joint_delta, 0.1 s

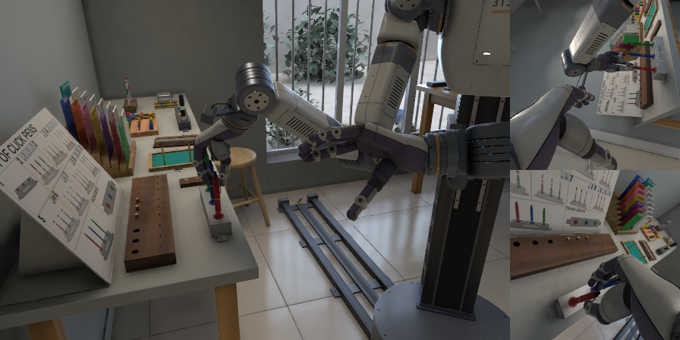R joints 30 8 34 97 -48 -105 50, 444 -563 129, 0 0 -100, -28 -96 0, 23, tips 15 28 124, 23 66 125, 6 66 125, -10 40 63, -22 39 57. L joints 53 -6 -61 63 108 -32 -110, 564 -298 208, 48 -71 -52, 51 71 -49, 96, tips 15 12 123, 21 -106 124, 4 -106 125, -13 -107 122, -28 -104 102. Torso joints 717. Base. Camera 1085 -207 453, -85 -35 -39, -36 93 -4

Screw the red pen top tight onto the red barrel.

R421523516594698568273501t500500500i500501500m500500500r500500502l500500502 L501500500499500500501500 B500500500
